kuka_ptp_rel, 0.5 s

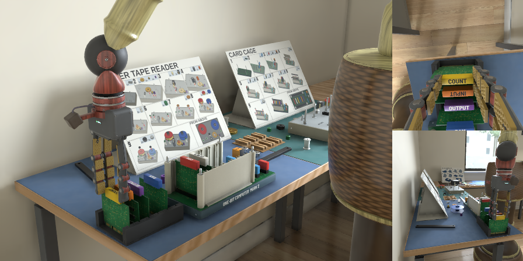R joints -50 56 13 78 1 32 147, 470 519 110, 0 1 -100, 99 -14 0, 53. Torso joints 361. Base. Camera -224 1118 538, 59 -74 -32, -79 -62 -1

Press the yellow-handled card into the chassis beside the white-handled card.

PTP_REL {A1 0.07, A2 -6.09, A3 -0.58, A4 3.25, A5 -0.06, A6 3.38, A7 0.01}
GRIP(43.5)
